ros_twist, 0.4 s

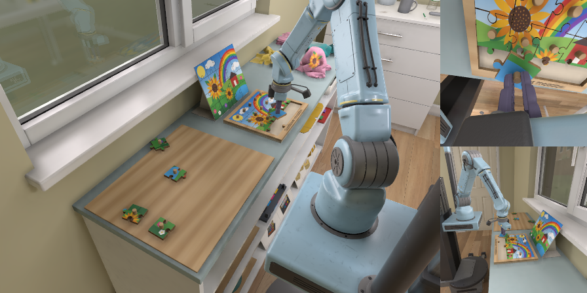R 388 -348 880, 0 0 -100, 42 -91 1, 11. Base. Camera 72 604 1504, 40 -67 -63, -86 -51 0

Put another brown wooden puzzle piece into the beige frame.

twist: {linear: {x: -0.032, y: -0.259, z: 0.000}, angular: {x: 0.00, y: 0.00, z: 0.51}}
gripper: {position: 0.007}
cmd_vel: {linear: {x: 0.000, y: 0.000}, angular: {z: 0.000}}
